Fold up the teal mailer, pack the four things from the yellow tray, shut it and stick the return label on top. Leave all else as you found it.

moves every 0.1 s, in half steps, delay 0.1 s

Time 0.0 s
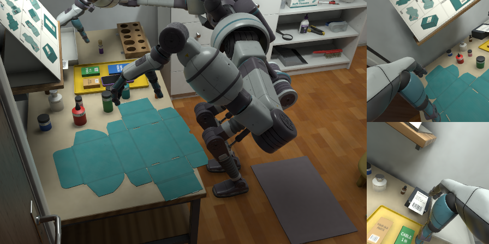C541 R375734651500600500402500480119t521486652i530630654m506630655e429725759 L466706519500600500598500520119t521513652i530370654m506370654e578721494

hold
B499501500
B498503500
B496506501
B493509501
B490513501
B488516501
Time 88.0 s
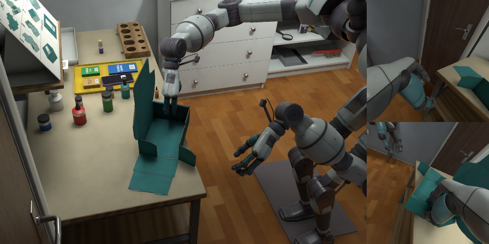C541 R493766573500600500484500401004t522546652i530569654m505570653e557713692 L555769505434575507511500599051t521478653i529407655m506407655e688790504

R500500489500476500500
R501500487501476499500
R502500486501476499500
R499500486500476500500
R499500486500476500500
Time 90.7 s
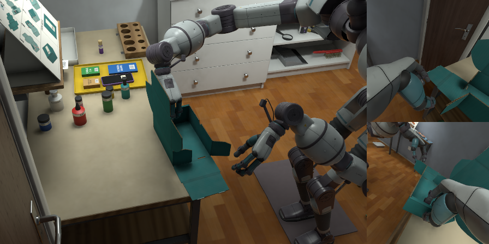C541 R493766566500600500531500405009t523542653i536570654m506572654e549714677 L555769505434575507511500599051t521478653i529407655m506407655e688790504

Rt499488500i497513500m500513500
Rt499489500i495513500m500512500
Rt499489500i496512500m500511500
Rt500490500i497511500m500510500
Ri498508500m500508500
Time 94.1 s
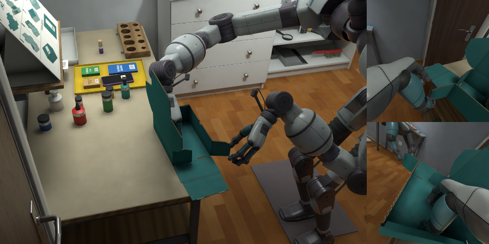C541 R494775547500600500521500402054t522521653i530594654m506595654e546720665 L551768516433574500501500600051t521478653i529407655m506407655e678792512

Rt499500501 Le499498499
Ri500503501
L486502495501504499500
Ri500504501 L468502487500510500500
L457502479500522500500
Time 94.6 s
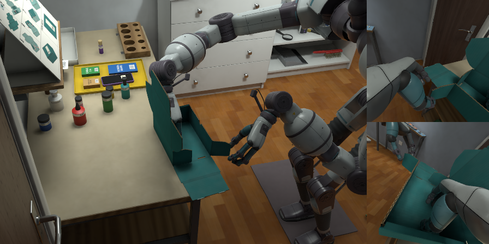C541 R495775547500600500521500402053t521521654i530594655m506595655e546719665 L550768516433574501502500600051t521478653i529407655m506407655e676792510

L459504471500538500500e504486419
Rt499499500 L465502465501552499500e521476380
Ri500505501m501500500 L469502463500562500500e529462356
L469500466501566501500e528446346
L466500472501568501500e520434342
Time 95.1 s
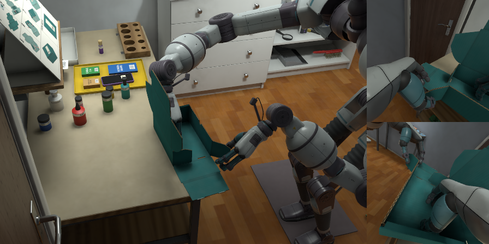C541 R495775547500600500521500402053t521521654i530594655m506595655e546719665 L541769510440575527542501591051t521478653i529407655m506407655e679784481

Ri500506500 L464498477503570500500e506420345
L461500480503570500500t500499500e493410352
Rt500498500m499500500 L460500482504566501500e478406368
L460502485504560501500
Ri500506501m499500500 L458500483506544503500
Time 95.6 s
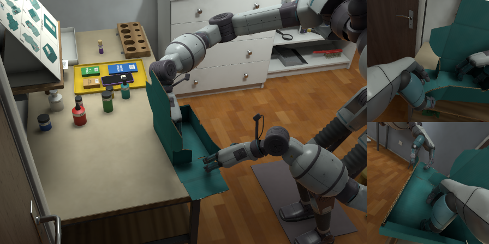C541 R495775547500600500521500402053t521521653i530594654m506595654e546719665 L533769507463575555583500556051t521478653i529407655m506407655e677767451

Ri500507501 L455500481507522504500
L465502484
L481504491504500501500
Ri500507501 Lt500498500
hold
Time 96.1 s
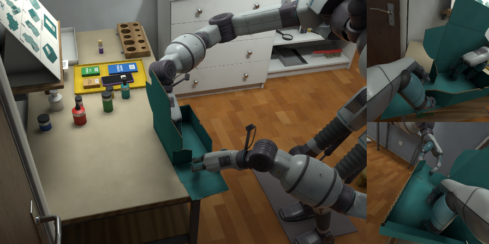C541 R495775547500600500522500402053t521521653i530594654m506595654e546719665 L526768504474573564592500538051t521478653i529407655m506407655e670758442

hold
Rt499498500i500508501
hold
Rt499497500 L493504499
L493506499
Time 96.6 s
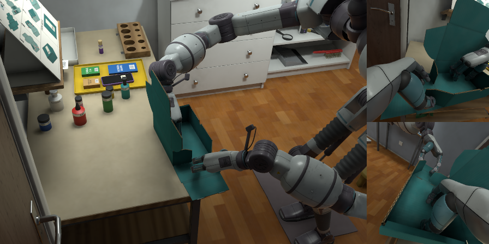C541 R495775548500600500522500402054t521521653i530594654m506595654e546719665 L526768504473572564592500539050t521477653i529407655m506407655e670759442

hold
L496504499
Ri500509501 Lt501500500
Rt500497501 L494504500i500501500m500501500
Ri501509501 L479504508503498500500t500498500
L457504517506494503500t500492499i500505499m500503499
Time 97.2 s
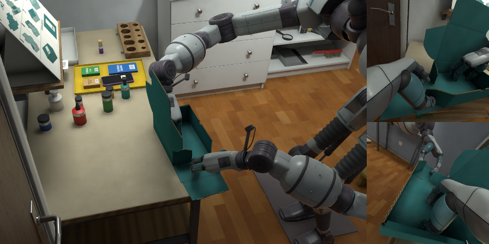C541 R495775548500600500522500402054t521521653i530594654m506595654e546719665 L525769504473572564592500539050t522477653i529407655m506407655e670759442

Rm501501501 L446506529507492504500t501485498i500509499m500505499
L451506539507494504500i500508499m500504499
Rt499496501 L462504547506504503500t500503501i500498501m500500501
Ri500510501 L473504556504516501500t500510502
L484502564500530500500t500513502i501493501
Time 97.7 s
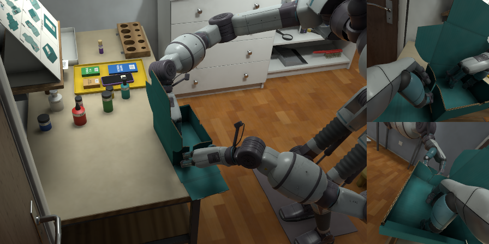C541 R494775548500600500521500402054t522522653i530595655m506595655e546719665 L514769514471567568592500539035t521467652i529413654m506411654e658765452

Rm500501500 L494504565500538500500t501510501
Ri499509501 L499502543500530500500t501507500
Rt498495500i499508501
L498502476501486499500t501503500
L496504439501464499500t501502500i500501500
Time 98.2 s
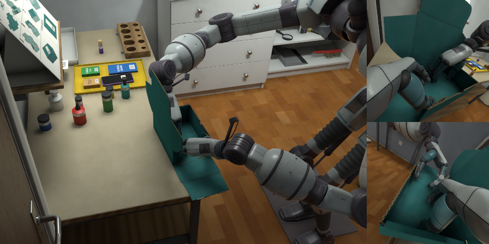C541 R494775547500600500522500402054t522521653i530595655m506596655e546719665 L514769525486568572598500519048t521477654i530408655m506410655e653762450

Rm500499500 L505502421499462499500t501500500i499502500e551510498
Rt499495500 L518500419494472497500i499501500
Ri500508500 L538496426490482496500t500495499i500503499m500501499
R499532501 L560494438487484493500t499497500i500500499m500500499
L586494463488476492500t499497500
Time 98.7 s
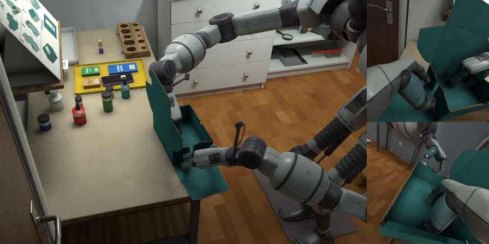C541 R495775547501600500522499402054t521521653i530595655m506595655e546719665 L518768507470570565591500542047t522477653i530410655m506410655e663762447

Rt499495501 L607500487490464493500i500499500m500499500
Ri500508501m499501500 L619510512491450495500i500500501
L621518528494442495500e600570598
L583516525497456497500e567552581
L533508511499480499500e524522539
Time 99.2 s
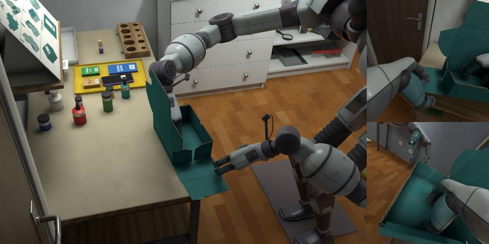C541 R495775547500600500522500402055t521521653i530596655m505595654e546720665 L548769505452576544567500574045t521475653i530410655m506409654e692772460

hold
Ri501507500 L494506497500500497500
L496504499
Ri500507500
hold
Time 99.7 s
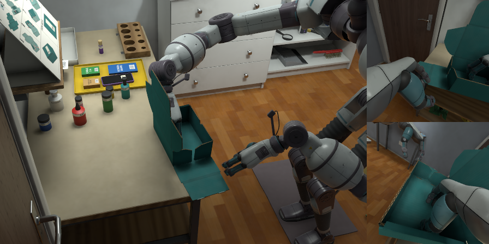C541 R494775547500600500521500402055t522521653i530596654m505596654e546719665 L550770505450577541564500577045t521475653i530410655m506409654e692773461

Ri500506501m501500500 L497502497
hold
L497502500
Ri500505501
hold
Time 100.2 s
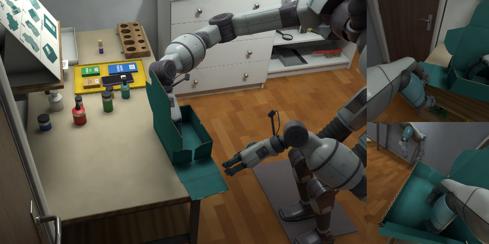C541 R495775547500600500521500402055t522521653i530596655m506596654e546719665 L550769505450577541564500577045t521475653i530410655m506409654e692773461

Rt498495500 L494496497492506503500t500502500i500497500m500498501
L488480495471518511500t500503500m500497501
L486466492454528520500m500498500
L484464491447534525500
Ri500505501 L484464491446536523500e509442432
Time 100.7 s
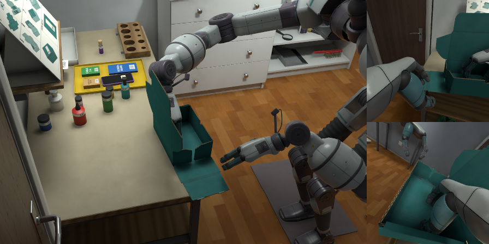C541 R495775547501600500521500402055t521520653i530596655m506596654e546720665 L548764504447580530573524564049t521477653i530407655m506407655e692769455

L484464491446534523500e506438432
L484464491447534525500e507438436
Rt498496500 L484466491447534525500e507438439
L477466492451530523500
L457466496460520520500
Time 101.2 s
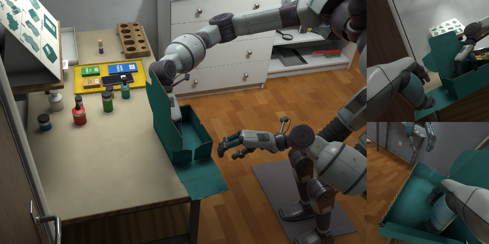C541 R495775547501600500521499402055t521520653i530595655m506596654e546720665 L544752500434575506575565514050t521477653i530407655m506407654e692751436

Ri500505500 L432468503472506515500
Rt499497500 L407466507484490512500
L394468509492482509500e385564560
L395474504497480506500e388554560
Rt500500501i500501500 L406482495499484504500e406536549
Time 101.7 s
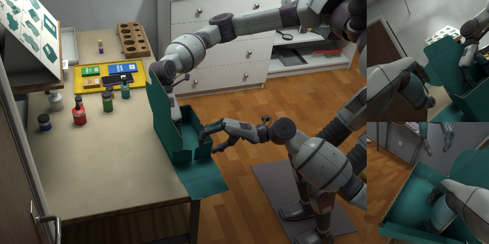C541 R495775547501600500521500402056t521520653i530596654m506596654e546720665 L524744501427568491568573507050t521477653i530407655m506407654e675759442

Rt500505500i500497500m499498500 L423494483500490503500e433518531
Rt500508500i500494500m499497500 L437502474e455504513
Rt500509500 L442506471e465496506
L442508477e463494504
Rt500507500i500495500 L440508483m500499500e459496509
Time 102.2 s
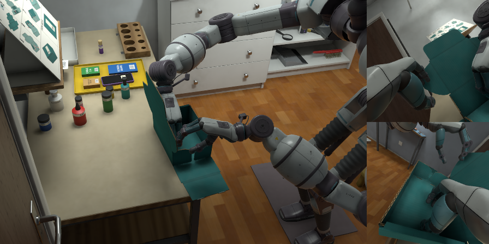C541 R495775547500600500521500402054t521521653i530596655m505593654e546719665 L505742496427567487566574511050t521477653i530407655m506408654e655763449

Rt500505500i500496500m500501500 L461508492e475498507
Rt500504500i500497500 L520506505e518500495
Rt500503500 L574506511501504499500i500498500e563496479
Rt500502500 L602512510500508497500e592484462
Ri500498500m500501500 L612518505501514496500e611464447
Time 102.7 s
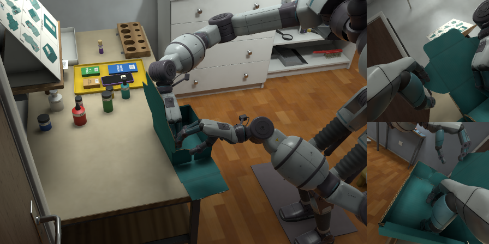C541 R494775547500600500521500402054t522521653i530596655m505594654e546719665 L514743497427567489567574510050t521477653i530407655m506407654e663761446

L618528502501522493500e626442434
Rt500502500 L615534502505522491500e626432437
L598538503515512489500e604446458
Rt500501500i500499500 L574540505528498485500e573478489
L544544508542484478500
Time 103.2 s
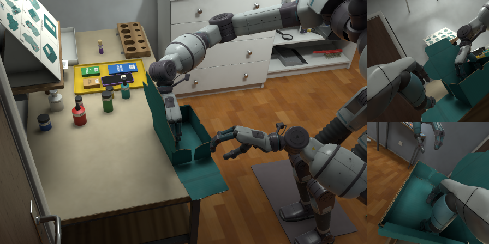C541 R495775547500600500521500402055t522520653i530595654m505595654e546719665 L539750498431572503572569506050t521477653i530407655m506407654e688750435

L523544510551474474500
Rt500502500 L513544512557468474500
Rt500503500i500498500 L512544514557464474500
L510546512555462472500e490564570
L510546512557462471500
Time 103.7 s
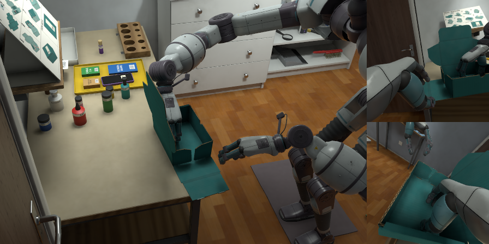C541 R495775547500600500521500402055t522520653i530596654m505595654e546719665 L547762503445579526575534557050t521477653i530407655m506407654e693764449

L512546511557464471500
L510540509549470477500
L503524506526482486500
hold
hold
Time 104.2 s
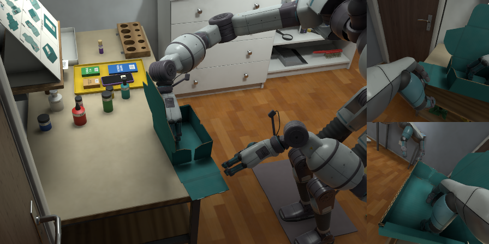C541 R495775547500600500521500402055t522520653i530596654m505595654e546719665 L550769505450576541564500577050t521477653i530407655m506407654e693773461

hold
hold
L509524519509476514500t500501500i500499500m500499500e536524549
L522544542520452529500t500504500i500496500m500496500e567538589
Rt500504500 L526554554523446537500t500508500i500492500m500492500e586548631
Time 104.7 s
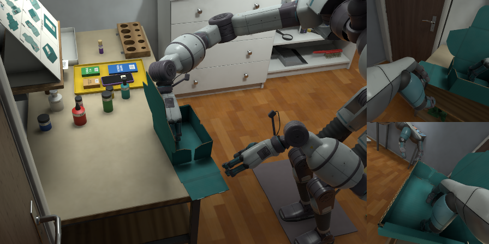C541 R494775547500600500521500402055t522520653i530595654m505594654e546719665 L551772507442572538555500584051t521478653i530406655m506406654e694775465

L516550547519450542500t500510500i500490500m500490500e588548671
Ri500497500 L509554541513458545500t500511500i500489500m500489500e584538689
L498554531506468546500t500510500i500490500m500490500e568522666
L490554523500478547500e543510627
L481552518498484544500m500497500e511508573
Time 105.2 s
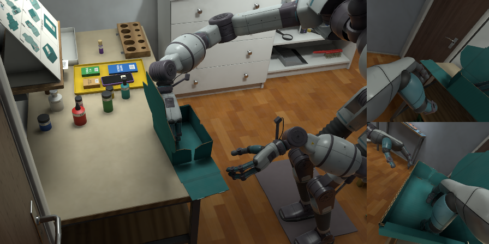C541 R495775547500600500521500402055t521521653i530596654m505595654e546719665 L553783516409538518521502598080t521492654i530391655m506391654e715785503

Rt500503500i500497500 L462536506498492528500e476512526
L442516490e448516501
Ri500498500 L431504477e436518493
L434500477499500499500e440514488
L457482485489504498500e461506480
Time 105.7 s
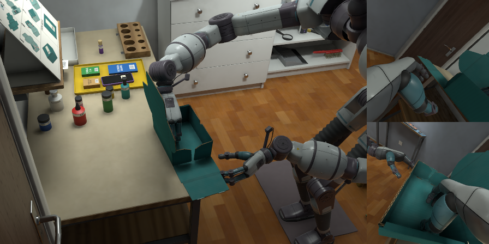C541 R494775547500600500521500402055t522521653i530596654m505595654e546719665 L541788515403522513515506599084t521494653i530390655m506390654e708788512

L481458494480508495500e488500478
L494450497471514490500e495494455
Ri500497500 L489446498467518483500e484490423
L482448499465518479500e465486405
L478448504467516477500e452486407
